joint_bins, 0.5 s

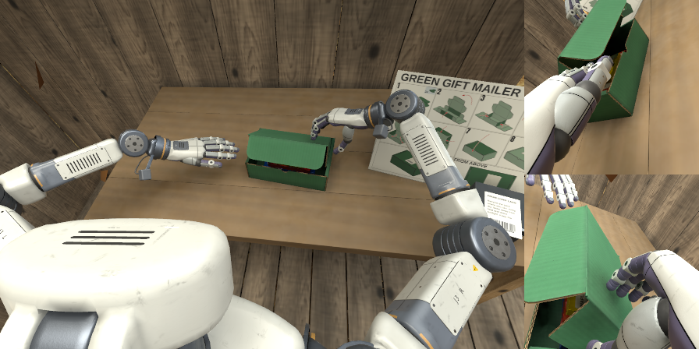R joints 75 38 -59 72 117 -72 -40, 623 -122 942, -11 37 -92, 33 89 32, 60, tips 15 9 124, 21 84 125, 4 84 125, -13 85 122, -26 84 111. L joints 106 73 -111 114 124 -35 -41, 500 207 895, 13 -26 -96, -43 85 -29, 29, tips 55 -104 74, 27 -142 98, 4 -153 102, -18 -145 97, -40 -123 85. Torso joints 565. Base. Camera 62 -140 1533, 56 23 -80, 25 -96 -10

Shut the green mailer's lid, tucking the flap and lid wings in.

130 127 128 127 127 126 128 154 128 128 128 128 129 128 128 128 128 128 128 128 128 128 128 138 98 122 141 131 143 139 77 128 128 128 128 128 128 128 128 128 128 128 128 128 128 128 125 128 128 128
